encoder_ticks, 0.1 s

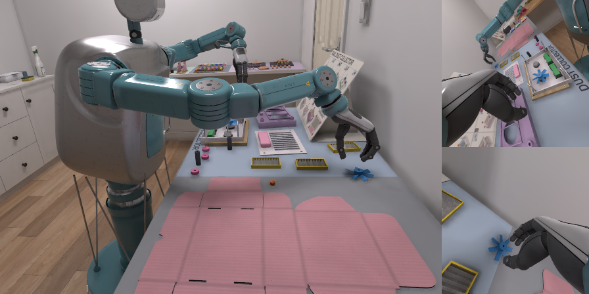R joints 97 21 -77 55 53 -67 45, 757 -197 63, -1 0 -100, 99 -14 -1, 35, tips 15 22 125, 24 72 125, 6 72 125. L joints 83 86 -52 114 120 -78 -41, 431 334 167, 0 0 -100, -33 94 0, 30, tips 15 -24 124, 23 -70 125, 6 -69 125. Torso joints 168. Base. Camera 513 -970 418, -13 91 -39, 99 11 -6
3148,2286,1176,2668,2650,1291,2558,35,15,22,125,24,72,125,6,72,125,2997,3026,1459,3345,3412,1166,1577,30,15,-24,124,23,-70,125,6,-69,125,168,0,0,2048

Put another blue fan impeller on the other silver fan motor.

3143,2223,1176,2553,2635,1332,2546,35,15,22,125,24,72,125,6,72,125,2997,3026,1459,3346,3413,1166,1577,31,15,-24,124,23,-69,125,6,-69,125,168,0,0,2048
